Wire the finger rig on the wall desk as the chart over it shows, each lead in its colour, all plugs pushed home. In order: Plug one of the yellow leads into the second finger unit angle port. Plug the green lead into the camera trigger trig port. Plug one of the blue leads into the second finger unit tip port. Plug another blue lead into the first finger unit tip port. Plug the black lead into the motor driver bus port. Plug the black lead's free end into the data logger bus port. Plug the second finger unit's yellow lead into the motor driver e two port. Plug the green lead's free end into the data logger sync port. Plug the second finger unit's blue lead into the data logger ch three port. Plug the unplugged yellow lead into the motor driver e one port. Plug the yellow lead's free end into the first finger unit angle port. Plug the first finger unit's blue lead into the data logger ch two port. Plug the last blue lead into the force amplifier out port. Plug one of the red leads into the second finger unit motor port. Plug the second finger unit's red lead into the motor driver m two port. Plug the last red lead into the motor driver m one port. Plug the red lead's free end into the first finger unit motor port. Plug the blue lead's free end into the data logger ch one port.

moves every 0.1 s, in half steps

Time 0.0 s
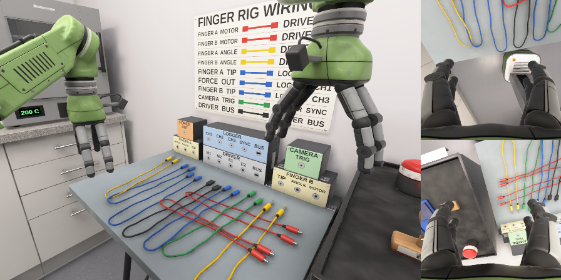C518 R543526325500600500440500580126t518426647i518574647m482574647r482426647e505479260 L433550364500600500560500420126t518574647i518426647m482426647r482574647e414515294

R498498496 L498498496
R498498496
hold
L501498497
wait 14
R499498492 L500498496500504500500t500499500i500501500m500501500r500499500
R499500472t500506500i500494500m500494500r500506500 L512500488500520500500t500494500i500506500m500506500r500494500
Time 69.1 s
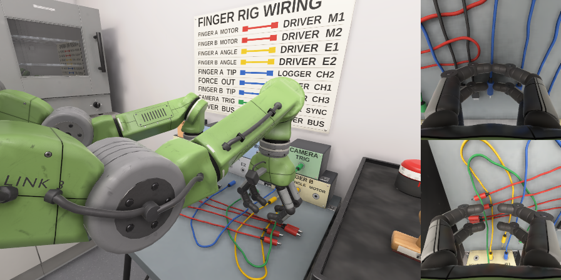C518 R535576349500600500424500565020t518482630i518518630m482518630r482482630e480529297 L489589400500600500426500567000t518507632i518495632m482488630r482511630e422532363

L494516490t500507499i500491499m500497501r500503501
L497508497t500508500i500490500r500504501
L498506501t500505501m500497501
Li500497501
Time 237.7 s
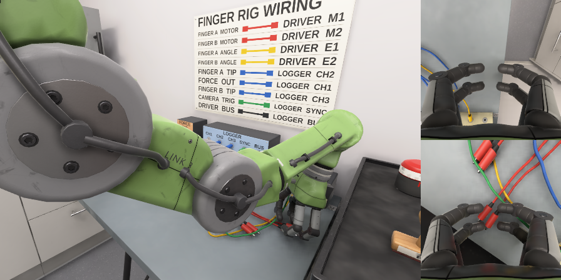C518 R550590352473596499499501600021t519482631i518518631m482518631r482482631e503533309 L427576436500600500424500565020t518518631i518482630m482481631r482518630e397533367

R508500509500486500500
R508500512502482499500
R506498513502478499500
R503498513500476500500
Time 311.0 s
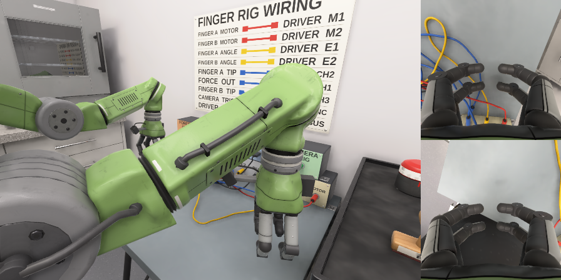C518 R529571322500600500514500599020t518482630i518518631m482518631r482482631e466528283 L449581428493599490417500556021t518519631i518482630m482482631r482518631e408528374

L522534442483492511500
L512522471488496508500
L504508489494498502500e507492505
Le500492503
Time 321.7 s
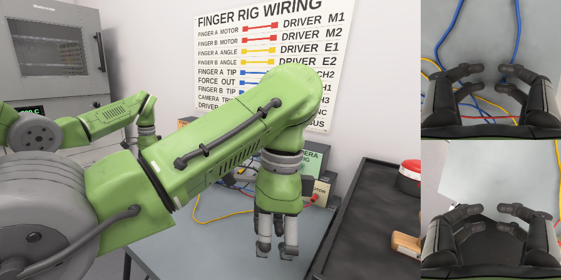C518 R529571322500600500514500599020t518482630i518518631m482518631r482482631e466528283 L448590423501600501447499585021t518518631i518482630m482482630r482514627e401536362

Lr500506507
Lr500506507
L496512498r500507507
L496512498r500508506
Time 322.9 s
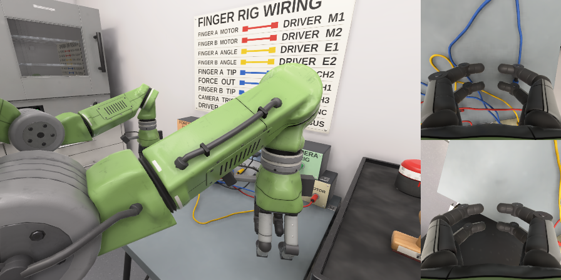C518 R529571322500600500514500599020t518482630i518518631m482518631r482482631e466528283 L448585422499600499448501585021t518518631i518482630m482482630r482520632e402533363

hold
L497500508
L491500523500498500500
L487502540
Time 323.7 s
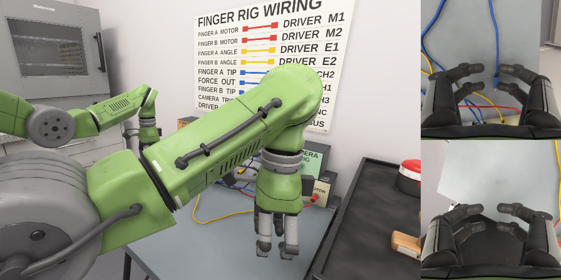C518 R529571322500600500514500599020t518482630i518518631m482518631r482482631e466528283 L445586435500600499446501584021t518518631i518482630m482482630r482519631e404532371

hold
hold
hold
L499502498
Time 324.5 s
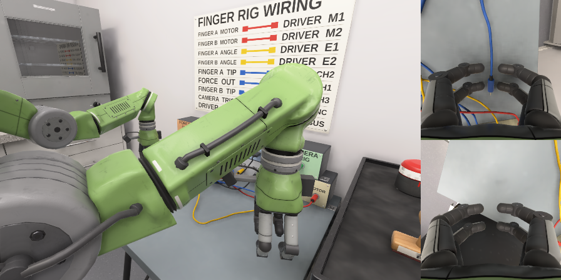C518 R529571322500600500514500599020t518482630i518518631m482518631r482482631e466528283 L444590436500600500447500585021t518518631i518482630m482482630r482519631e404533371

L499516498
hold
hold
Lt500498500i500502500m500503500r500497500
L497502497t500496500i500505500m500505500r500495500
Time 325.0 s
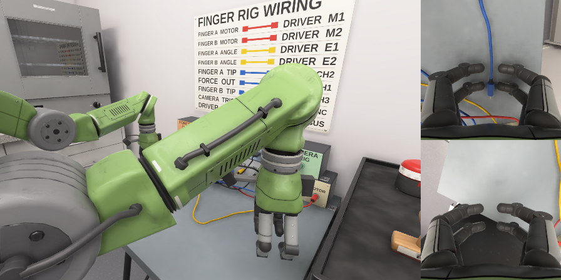C518 R529571322500600500514500599020t518482630i518518631m482518631r482482631e466528283 L444592436500600500447500585020t518518630i518482630m482482630r482518631e403534371

hold
Lt500496500i500504500m500505500r500495500
L499502498i500504500m500505500r500495500
Lt500497500i500504500m500500501r500500501
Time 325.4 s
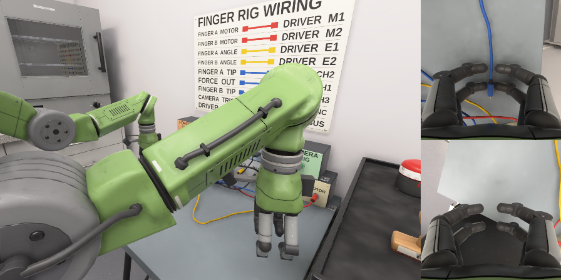C518 R529571322500600500514500599020t518482630i518518631m482518631r482482631e466528283 L444592436500600500447500585010t518513630i518487630m482487630r482513631e403534370

Lt500497500i500504500m500499500r500501500
Lt500496500i500504500
Lt500496500i500504500
Lt500496500i500504500
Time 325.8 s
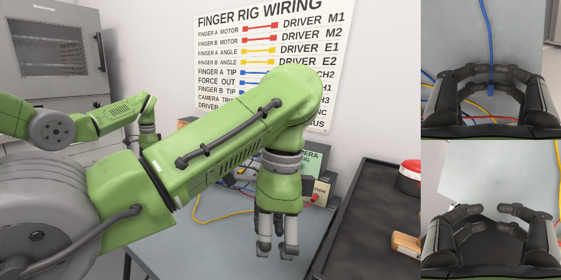C518 R529571322500600500514500599020t518482630i518518631m482518631r482482631e466528283 L444592436500600500447500585001t518509630i518492630m482486630r482514630e403534371

Li500504500
Lt500496500i500505500
hold
Lt500498498i500505497m500505498r500495498
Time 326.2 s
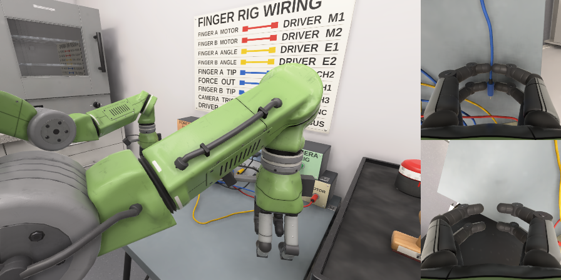C518 R529571322500600500514500599020t518482630i518518631m482518631r482482631e466528283 L444592436500600500447500585000t518508631i518493631m482486630r482514631e403534371

Lt500491493i500515490m500515492r500485492
Lt500485488i500524481m500524484r500476484
Lt500483487i500526479m500525482r500475482
Lt500483487
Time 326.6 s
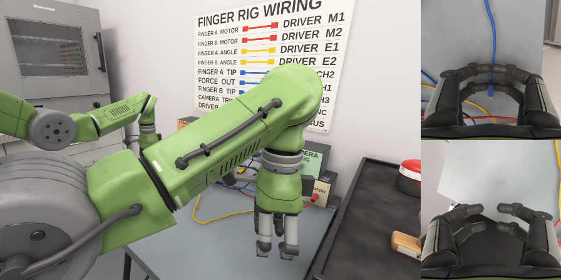C518 R529571322500600500514500599020t518482630i518518631m482518631r482482631e466528283 L444592436500600500447500585000t518507630i518495630m482489629r482511629e403534371

hold
hold
hold
L499480498
L500458497
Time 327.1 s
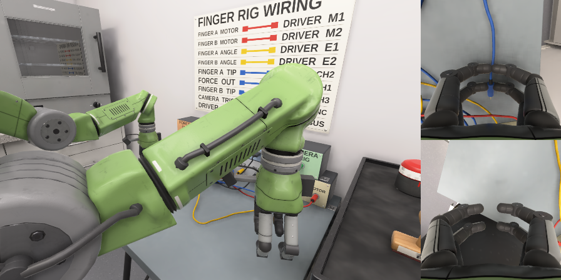C518 R529571322500600500514500599020t518482630i518518631m482518631r482482631e466528283 L444590436500600500447500585000t518507630i518495630m482489629r482511629e403534371

L507440496
L515434493500498500500
L540424485500492500500
L567422474498484501500
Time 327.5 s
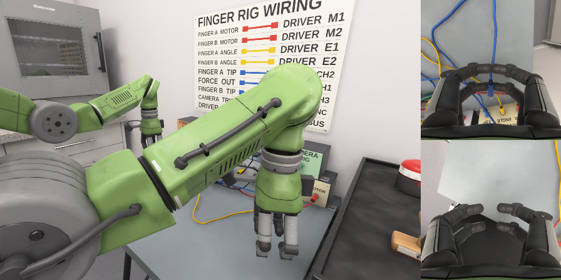C518 R529571322500600500514500599020t518482630i518518631m482518631r482482631e466528283 L450576434500600501444499583000t518507630i518495630m482489629r482511629e405530371

L595434466498478501500
L611450461497476500500
L618460457499474498500
L618464460499474498500
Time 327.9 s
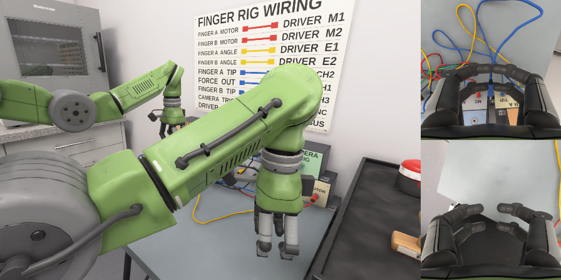C518 R529571322500600500514500599020t518482630i518518631m482518631r482482631e466528283 L473566426500600500430500571000t518507630i518495630m482489629r482511629e417523374

L601484480499480498500
L583502505500488497500
L559512526500494497500
L540508534t500482487
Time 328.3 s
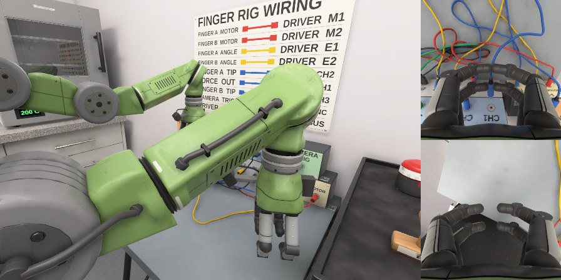C518 R530571322500600500514500599020t518482630i518518631m482518631r482482631e466528283 L489566428499600499424500565000t518507630i518495630m482489629r482511629e430519379

L519502526m500524483
Lr500475482
L496500501502500499500t500482486i500526479
hold
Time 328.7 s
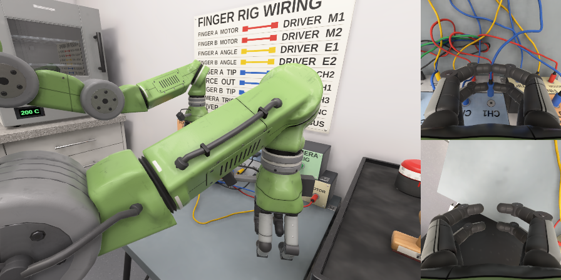C518 R529571322500600500514500599020t518482630i518518631m482518631r482482631e466528282 L491566430500600500424500565000t518507631i518494631m482489629r482511629e432517382

Lm500525483
hold
L500500503
L502498506
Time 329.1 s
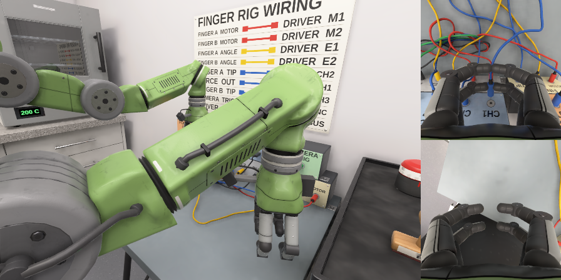C518 R529571322500600500514500599020t518482630i518518631m482518631r482482631e466528283 L491566431500600500424500566000t518507631i518494631m482489629r482511629e432517382

L502496509502498499500
L503496510
L504500507
L504502507
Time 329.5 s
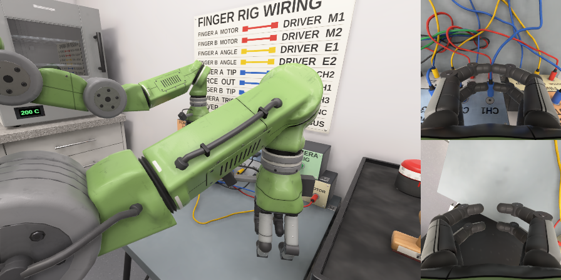C518 R529571322500600500514500599020t518482630i518518631m482518631r482482631e466528283 L492566433500600500424500565000t518507631i518494631m482489629r482511629e433516383

L506500508
L506498508
L505496509
L506494510
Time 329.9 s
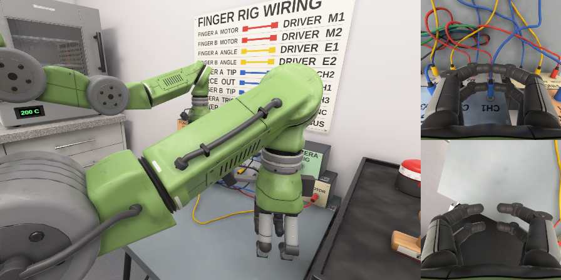C518 R529571322500600500514500599020t518482630i518518631m482518631r482482631e466528283 L493566434500600500424500565000t518507631i518494631m482489629r482511629e435515384

L508496512
L508496512
L506494513
L509494516
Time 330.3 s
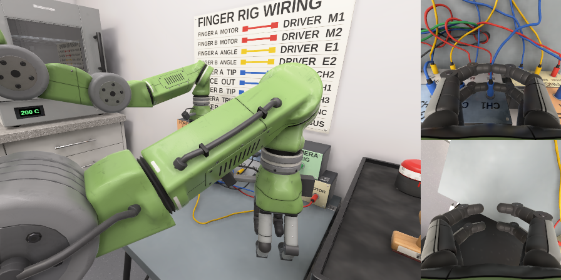C518 R529571322500600500514500599020t518482630i518518631m482518631r482482631e466528283 L494566435500600500424500565000t518507631i518494631m482489629r482511629e436514386

L511494517
L509494513
hold
hold
hold
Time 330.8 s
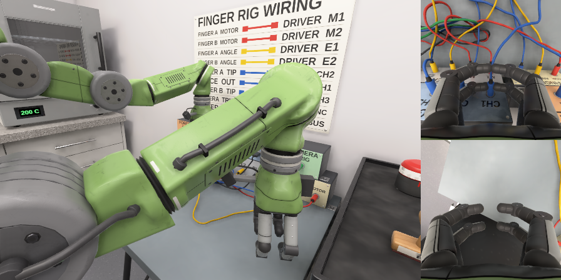C518 R529571322500600500514500599020t518482630i518518631m482518631r482482631e466528283 L495566436500600500424500565000t518507631i518494631m482489629r482511629e437513387

L502494506
L497494500r500475483
L497494500t500489490i500518485m500518488r500482488
L497494500t500501497i500502495m500504497r500495497
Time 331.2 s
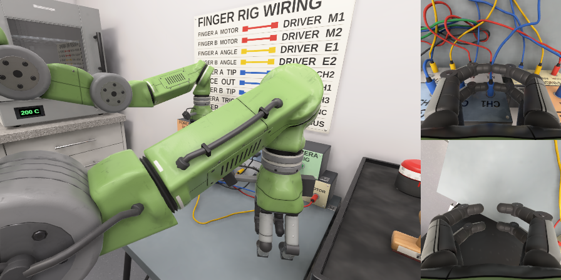C518 R530571323500600500514500599020t518482630i518518631m482518631r482482631e466528283 L495566436501600500424500565000t518507630i518494630m482489629r482511630e436513386

Lt500510500i500489500m500494501r500506501
Lt500511501i500486501m500492501r500507501
Lt500511501i500486501m500492501r500507500
Lt500504501i500494501m500496501
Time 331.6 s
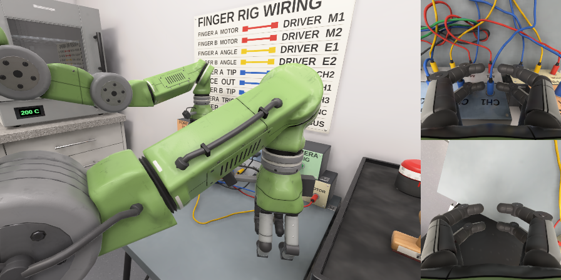C518 R529571322500600500514500599020t518482630i518518631m482518631r482482631e466528283 L495565436501600501424500565021t518519630i518481630m482481630r482518630e436513386

Li500499500m500499500r500501500
Lt500499500m500501500
hold
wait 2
R502490514500492500500 L495484497
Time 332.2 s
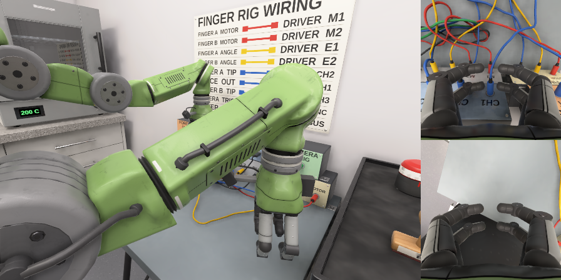C518 R529571322500600500513500599020t518482630i518518631m482518631r482482631e466528283 L495565436500600500424500565021t518518630i518482630m482482630r482518630e436513386

R503480531500484497500 L490468495503500497500
R508470546499476493500 L483452499514500488500
R510466558501472489500 L471448503526500478500
R513458571502466480500 L458442512540500466500
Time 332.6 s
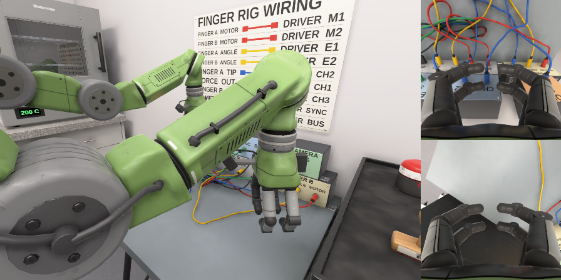C518 R532565333505600500496500600020t518482630i518518631m482518631r482482631e470526286 L491556437511598513424500565021t518518630i518482630m482482630r482518630e431517382

R516454581504460473500 L449440520547500460500e415570444
R519452587507458468500 L444438524550500457500e410564437
R520454588510458465500 L445440525549500459500
R523454588513460463500 L456450522541500465500
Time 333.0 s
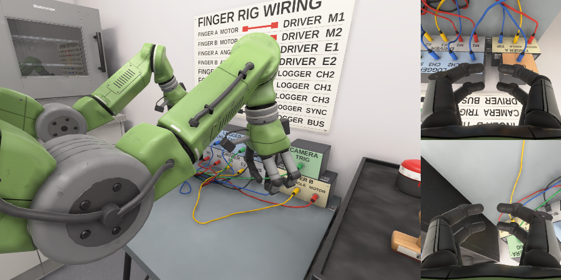C518 R536556351526596509467500594020t518482630i518518631m482518631r482482631e473527292 L481543442538581544424500565021t518518630i518482630m482482630r482518630e413531369

R524456587516460463500 L467462517532500473500
R526456589518458466500 L482478510518500484500
R526456589521458466500e503508513
R527454590525458468500e506510513 Le499498498
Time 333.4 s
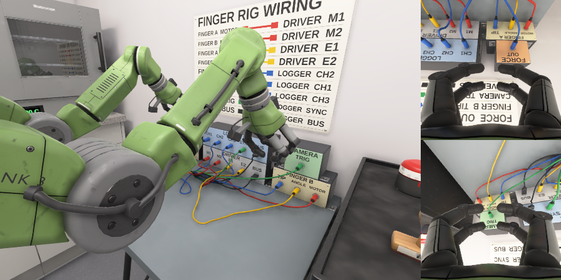C518 R542547370542586530441501581020t518482630i518518631m482518631r482482631e475529296 L478539445545572553424500565021t518518630i518482630m482482630r482518630e406536364

R526456586525460471500
R521460574523466475500
R517468559520472480500
R509482532514484488500
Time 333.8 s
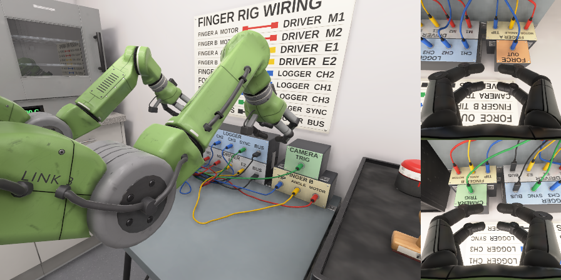C518 R546539386545573551425501566020t518482630i518518631m482518631r482482631e477531300 L478539444545572553424500565021t518518630i518482630m482482630r482518630e406536364

R503492510
hold
hold
hold
